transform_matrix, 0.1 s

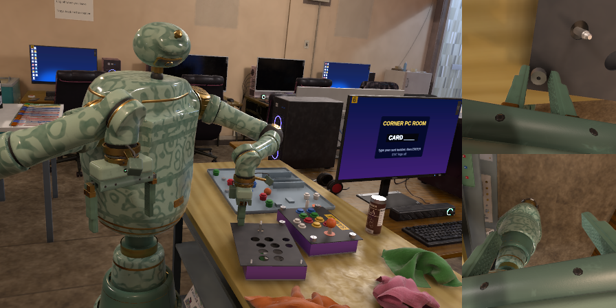R 274 -436 1111, 0 1 -100, -40 -92 -1, 110. L 329 94 908, 0 0 -100, 44 -90 0, 27. Base. Camera 742 -1028 1463, -37 89 -27, 91 40 7
right matrix: 0.918 -0.396 0.005 0.274 -0.396 -0.918 0.010 -0.436 0.000 -0.011 -1.000 1.111; gripper: 0.110
left matrix: 0.896 0.445 0.002 0.329 0.445 -0.896 -0.004 0.094 0.000 0.005 -1.000 0.908; gripper: 0.027
base: 0.000 0.000 0.000

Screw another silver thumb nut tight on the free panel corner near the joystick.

right matrix: 0.918 -0.396 0.004 0.274 -0.396 -0.918 0.010 -0.436 0.000 -0.011 -1.000 1.111
left matrix: 0.603 0.798 -0.005 0.329 0.798 -0.603 -0.002 0.094 -0.004 -0.003 -1.000 0.907
